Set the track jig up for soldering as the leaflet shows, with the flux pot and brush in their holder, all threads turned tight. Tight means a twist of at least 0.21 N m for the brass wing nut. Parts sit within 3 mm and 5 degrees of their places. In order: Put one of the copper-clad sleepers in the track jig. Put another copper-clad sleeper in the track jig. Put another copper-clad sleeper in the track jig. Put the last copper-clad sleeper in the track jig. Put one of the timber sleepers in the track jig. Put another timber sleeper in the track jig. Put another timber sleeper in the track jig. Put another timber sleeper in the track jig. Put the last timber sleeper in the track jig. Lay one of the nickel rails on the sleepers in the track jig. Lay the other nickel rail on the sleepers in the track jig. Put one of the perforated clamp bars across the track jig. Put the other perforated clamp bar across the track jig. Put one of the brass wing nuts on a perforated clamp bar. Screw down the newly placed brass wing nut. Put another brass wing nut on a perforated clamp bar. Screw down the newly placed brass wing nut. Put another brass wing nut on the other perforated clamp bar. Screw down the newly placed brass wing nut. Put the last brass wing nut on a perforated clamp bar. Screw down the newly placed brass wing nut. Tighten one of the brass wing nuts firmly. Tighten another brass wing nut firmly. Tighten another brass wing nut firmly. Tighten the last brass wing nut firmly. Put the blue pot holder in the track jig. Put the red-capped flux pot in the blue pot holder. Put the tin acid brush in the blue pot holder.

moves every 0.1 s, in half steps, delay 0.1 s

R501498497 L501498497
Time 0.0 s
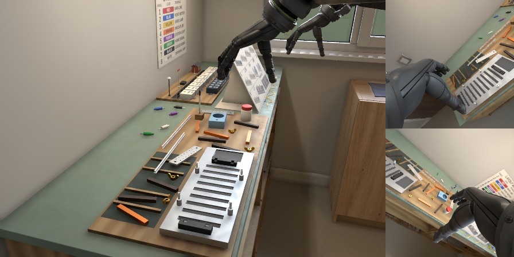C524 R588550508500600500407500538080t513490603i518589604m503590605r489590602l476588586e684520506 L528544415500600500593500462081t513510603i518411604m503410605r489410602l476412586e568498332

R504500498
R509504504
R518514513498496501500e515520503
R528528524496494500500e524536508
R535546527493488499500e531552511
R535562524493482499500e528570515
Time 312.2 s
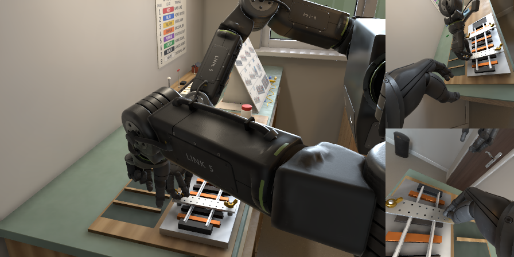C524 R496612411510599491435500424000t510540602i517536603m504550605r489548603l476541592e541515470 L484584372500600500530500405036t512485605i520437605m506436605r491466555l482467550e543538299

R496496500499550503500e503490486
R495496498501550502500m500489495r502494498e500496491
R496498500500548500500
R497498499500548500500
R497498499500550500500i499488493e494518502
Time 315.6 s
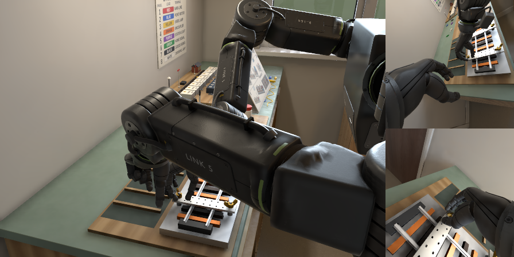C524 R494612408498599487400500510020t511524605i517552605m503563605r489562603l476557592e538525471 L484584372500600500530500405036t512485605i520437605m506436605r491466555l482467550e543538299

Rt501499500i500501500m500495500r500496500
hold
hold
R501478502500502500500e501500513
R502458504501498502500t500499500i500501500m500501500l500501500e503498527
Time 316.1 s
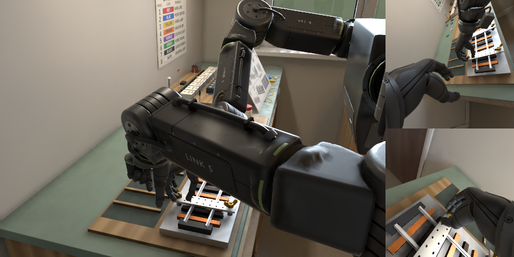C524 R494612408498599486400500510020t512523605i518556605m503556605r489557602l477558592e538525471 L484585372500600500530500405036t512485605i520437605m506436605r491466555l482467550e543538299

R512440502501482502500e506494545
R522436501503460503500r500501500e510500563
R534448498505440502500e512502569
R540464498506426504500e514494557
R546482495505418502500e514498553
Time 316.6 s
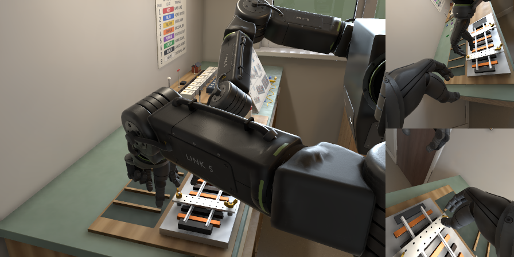C524 R497601408500599489401499487022t512522605i518557605m503557605r489557602l477559592e540524480 L484584372500600500530500405036t512485605i520437605m506436605r491466555l482467550e543538299

R548490495505414502500e514500546
R548494495504414500500e512506543
R546496495504414500500e510514537
R548498495504414498500e507512525
R548498495501414497500e505516522
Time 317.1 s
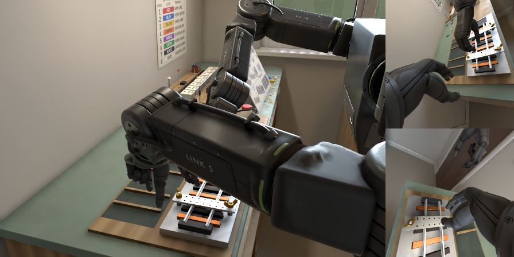C524 R505599407504600494422500437022t512522605i518557605m503557605r489558602l477559592e543524490 L484584372500600500530500405036t512485605i520437605m506436605r491466555l482467550e543538298

R548498495500414496500
R545496494498414496500
R547498493498414494500
R548500495497412493500
R548506495498414490500
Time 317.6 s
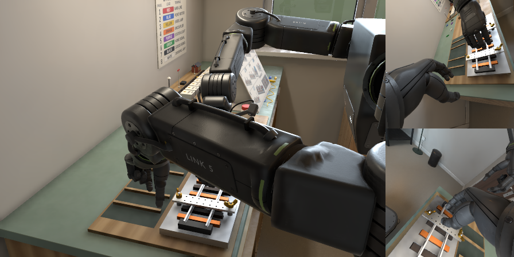C524 R516599406508600500478502402022t512522605i518557605m503557605r489558602l477559592e543531494 L484584372500600500530500405036t512485605i520437605m506436605r491466555l482467550e543538298

R546514495498418490500
R540526496496432491500e491560469
R532538497497446493500e494550470
R521538498498466496500e497538477
R513530499e497524482
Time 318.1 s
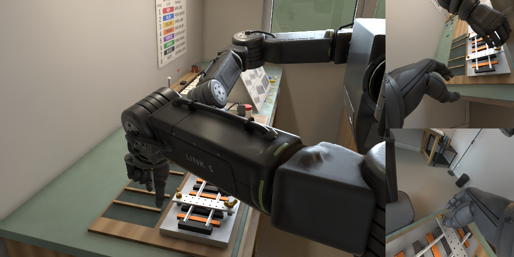C524 R523603405513599504525501403022t512522605i518557605m503557605r489558602l477559592e542545490 L484585372500600500530500405036t512485605i520437605m506436605r491466555l482467550e543538298

R507518501
hold
R503502501
hold
hold
R503502501t500501500i500499500r500499500l500499500
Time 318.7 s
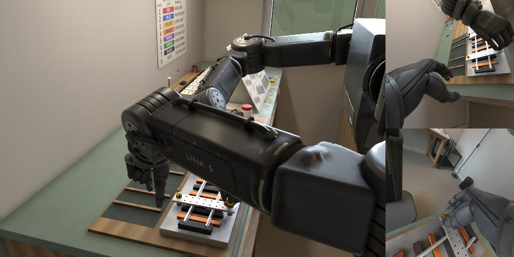C524 R524607405513599505533500405022t512522605i518557605m503557605r489558602l477559592e541548488 L484584372500600500530500405036t512485605i520437605m506436605r491466555l482467550e543538299

R503506501m500499500
R503514501
R503520501
R503522501
R503520501
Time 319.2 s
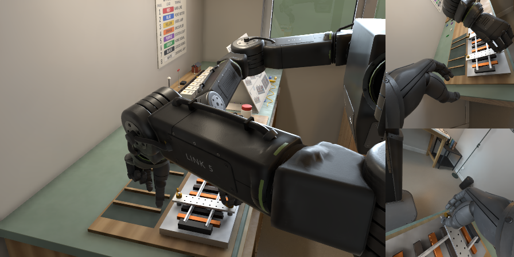C524 R524610405513599505533500405020t512523605i517556605m503556605r489557602l477558592e541549488 L484584372500600500530500405036t512485605i520437605m506436605r491466555l482467550e543538299

hold
hold
hold
Rt500503500i500497500m500497500r500497500l500497500
Rt500505500i500495500m500495500r500495500l500495500
Rt500505500i500495500m500495500r500495500l500495500
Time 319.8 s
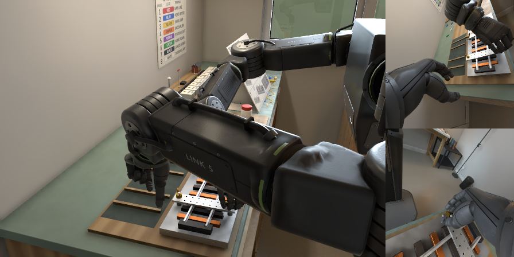C524 R524612405513599505533500405017t512524605i517554605m503555605r489555602l477556592e542551488 L484585372500600500530500405036t512485605i520437605m506436605r491466555l482467550e543538299

Rt500505500i500494500m500495500r500494500l500495500
Rt500505500i500494500m500500499r500494500l500495500
Rt500505500i500494500r500494500l500495500
Rt500505500i500494500r500494500l500495500
Rt500505500i500499499r500499499l500495500
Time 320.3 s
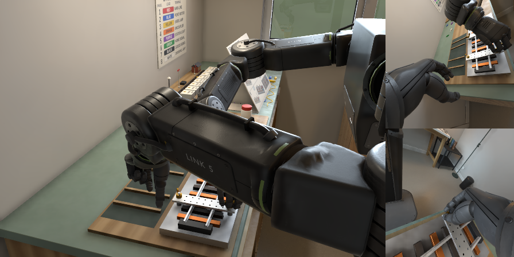C524 R524612405513599505533500406005t513532605i518547606m503553605r489548603l476548592e542551488 L484584372500600500530500405036t512485605i520437605m506436605r491466555l482467550e543538299

R503500503500504500500t500503499i500495498r501497499l501497500
R503500503500516500500t502514494i499490496m500497499r501495498
R504500500498530501500t503525487i498483493m500493498
R504498498498542501500t505530481i498481490m500491496r501493497e506482524
R504498498500546500500t504526484r501492497
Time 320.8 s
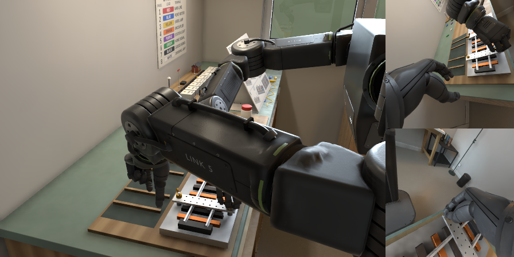C524 R524612405513599503523500403000t513540603i519539604m503552605r489546603l477545592e542551489 L484585372500600500530500405036t512485605i520437605m506436605r491466555l482467550e543538299

R503498497500548500500i497488494m501489496l500499500
R503498497500550500500t505522487i498488494m501488495e498456512
R501498497500550500500r502492497
R501498497500550500500t507523486i498487493
R501498497499548498500e497454497
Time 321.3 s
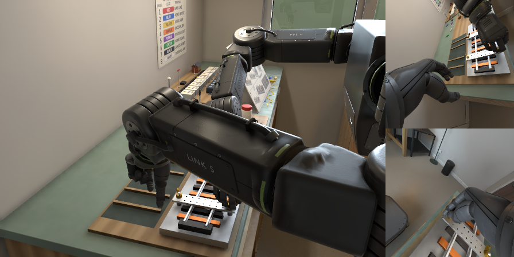C524 R525612403513599499489500401000t511541602i517537603m503551605r488545603l477544592e542543493 L484585372500600500530500405036t512485605i520437605m506436605r491466555l482467550e543539299

R501498497499548498500
R501498497499548498500
R501498497500550500500r502491496
R501498497500550500500
R499498498500550500500t508525485
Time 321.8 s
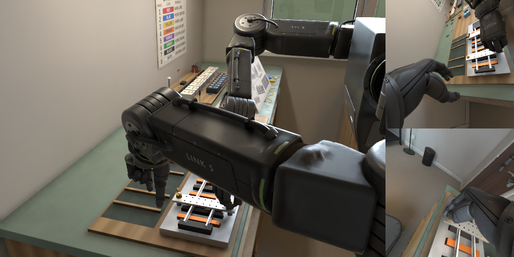C524 R525612402512599495456501410000t510540602i517536603m503552605r488546603l477544592e542535492 L484585372500600500530500405036t512485605i520437605m506436605r491466555l482467550e543538299

R499498498498550501500
R499498498498550501500r503490495
R499498498498550501500t509525485l500499500
R499498498500550500500
R498498496500550500500e498536486
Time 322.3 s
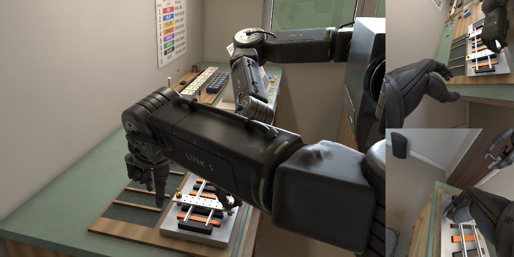C524 R525612401510599490428500430000t510538603i517535603m503552605r489549604l477543592e543545494 L484584372500600500530500405036t512485605i520437605m506436605r491466555l482467550e543538299

R498498496500552500500
R498498496500550500500t510527485
R498498496500550500500
R501498497500550500500t511528484
R501500497500548500500t512529483r502487494
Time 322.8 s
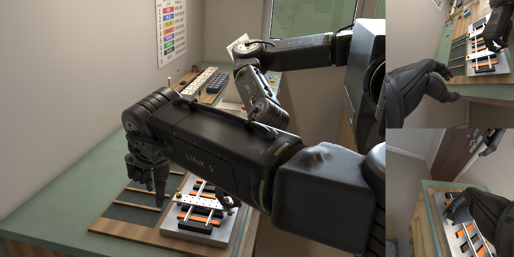C524 R524612400506599487409500459000t509536603i517533602m503551605r489550604l477543592e543552491 L484584372500600500530500405036t512485605i520437605m506436605r491466555l482467550e543538299

R501500497500534500500m500490495e495516474
R502500499500520500500t513529483
Rt514529483
Ri499492495
hold
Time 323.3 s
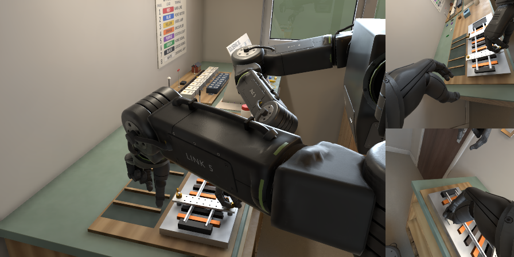C524 R524612400503599486403500476000t508536603i517533602m503552605r489552605l477543592e542555487 L484584372500600500530500405036t512485605i520437605m506436605r491466555l482467550e543538299

Rt515529483
Rt508516494i499496498m500494498r501493497
Rt499500500i500500501m500499500r500499500
Rt500499500i500501500m500501500r500501500l500501500
Rt501499500i500502500m500502500r500501500l500502500
Rt501498500i500502500m500502500r500502499l500503500
Rt502498500i500503500m500503500r500502499l500504500
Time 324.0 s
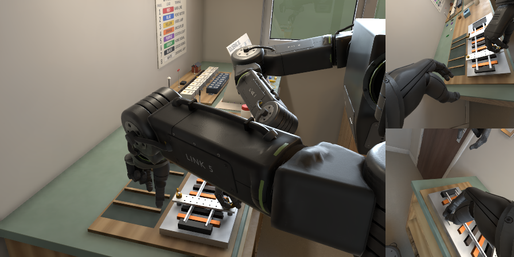C524 R524612400503599487403500477000t507534604i517534602m503554605r489554605l477543592e542556486 L484585372500600500530500405036t512485605i520437605m506436605r491466555l482467550e543538299

Rt503490500i501516503m500509499r501505499l500512500
Rt504490501i501513503m500508500r501503499l500509500
R503498501t504492501i501516503m500504500r501501499
Ri500510501m500499500r500499499l500505500
Ri499506500m500496500r500498499
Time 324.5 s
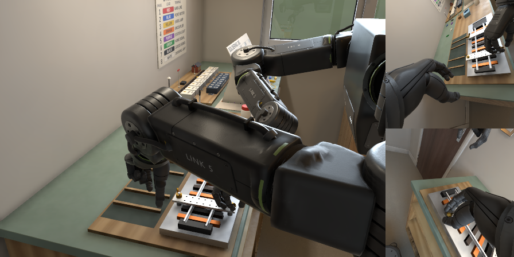C524 R524612400503599487403500477019t511525604i518549605m503562605r490558603l477554592e542556486 L484585372500600500530500405036t512485605i520437605m506436605r491466555l482467550e543538299

Rm500496500
Rm500495500
hold
hold
R503480501
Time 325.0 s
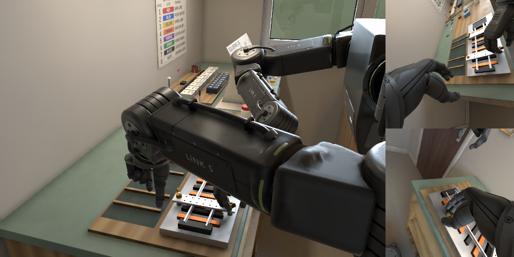C524 R524612400503599487403500477020t512523605i517555605m503557605r490556602l477558592e542556486 L484585372500600500530500405036t512485605i520437605m506436605r491466555l482467550e543538299

R502460504500496500500t501499500i500501500m500501500r500501500e493462505
R495440519501482502500e497434529
R489434540503464503500
R482446560503444503500
R478464575503428503500
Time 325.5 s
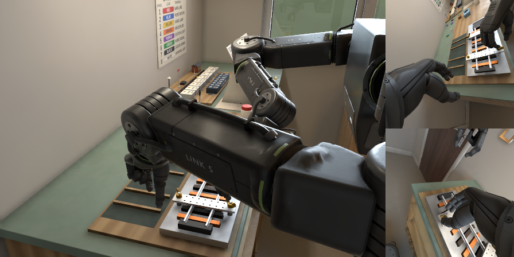C524 R523604402504599488405500469022t513522605i517556605m503557605r490557602l477558592e542547490 L484585372500600500530500405036t512485605i520437605m506436605r491466555l482467550e543538299

R475482583503420503500e543430590 Le498502501
R472490586503416503500e543424575
R470494587503416501500e540430557
R467492586501418502500 Le496502500
R465492585498420501500
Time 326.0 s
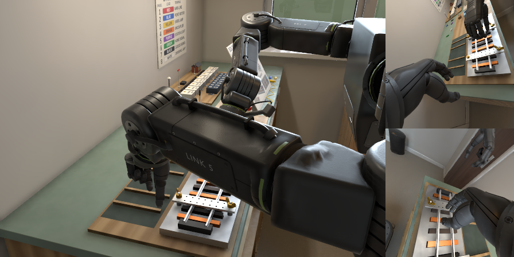C524 R518600419508600495436502423022t513522605i517556605m503557605r490557602l477558592e550533507 L484584372500600500530500405036t512485605i520437605m506436605r491466555l482467550e543538299

R467492584497418499500
R472496586498416496500
R474498585498414494500
R475502583498416494500
R477512578497420493500e481538471
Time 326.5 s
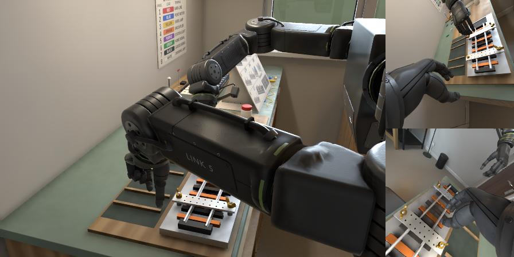C524 R511599437510599501489502401022t513522605i517556605m503557605r490557602l477558592e554540514 L484584372500600500530500405036t512485605i520437605m506436605r491466555l482467550e543538298

R482528564498434494500e473522464
R487540551499450494500e473512462
R492540532501468497500e478506468
R497532519e487502480
R501518508e490498487
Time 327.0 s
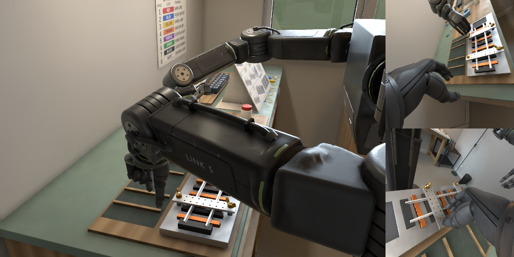C524 R506605449514599504532499405022t513522605i517556605m503557605r490557602l477558592e551545508 L484585372500600500530500405036t512485605i520437605m506436605r491466555l482467550e543539298

hold
hold
R503500501
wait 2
R504502500t500501500i500499500m500499500r500499500
R505506502
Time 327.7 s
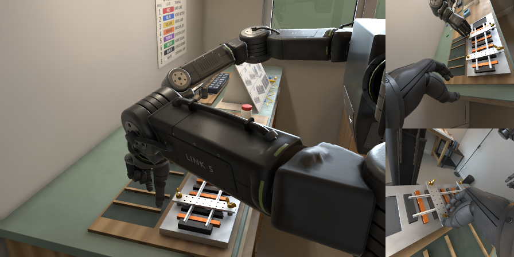C524 R506607450513599505535500406022t513522605i517556605m503557605r490557602l477558592e550544507 L484585372500600500530500405036t512485605i520437605m506436605r491466555l482467550e543539298

R505514502
R503522503
R503522501
R503520501
R503512501
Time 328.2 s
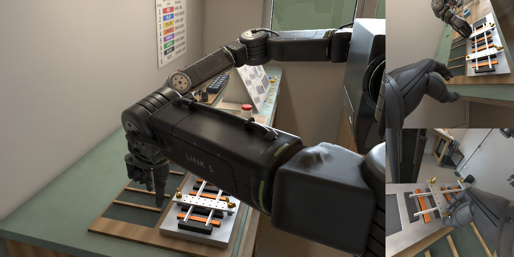C524 R507610450513599505535500406020t513523605i517555605m503556605r490556602l477558592e550546507 L484584372500600500530500405036t512485605i520437605m506436605r491466555l482467550e543539298

hold
hold
Rt500503500i500499500m500498500r500497500l500497500
Rt500505500i500497500m500495500r500495500l500495500
Rt500505500r500495500l500495500
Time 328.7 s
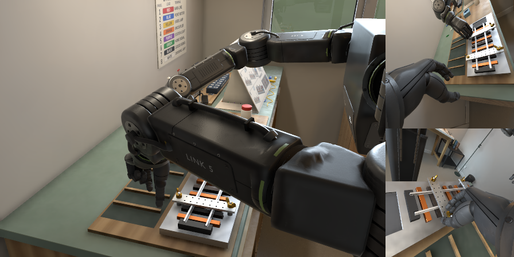C524 R507612450513599505535500406018t513524605i517555605m503555605r490555602l477557592e550547506 L484585372500600500530500405036t512485605i520437605m506436605r491466555l482467550e543539298

Rt500505500i500496500m500495500r500495500l500495500
Rt500505500i500496501m501500500r500495500l500495500
Rt499505500m500501500r500495500l500495500
Rt499505500i500495500r500499500l500495500
Rt500505500i500493500l500495500
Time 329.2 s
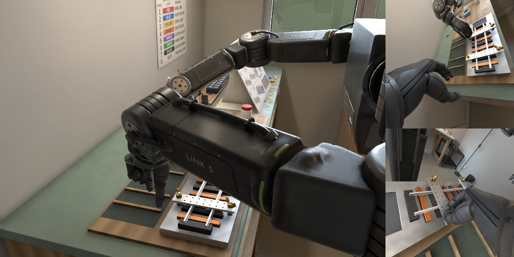C524 R506612450513599505535500406007t513532605i517550606m503553606r489549603l477549592e550547506 L484585372500600500530500405036t512485605i520437605m506436605r491466555l482467550e543539298

Rt500504500i500493500r500501499l500496500
Rt501504498i500497498m500498499r500498499l500499500
Rt502516493i500491495m500494498
Rt503524487i499487493m501492497r501497499
R503498501500502500500t503522488r501496499
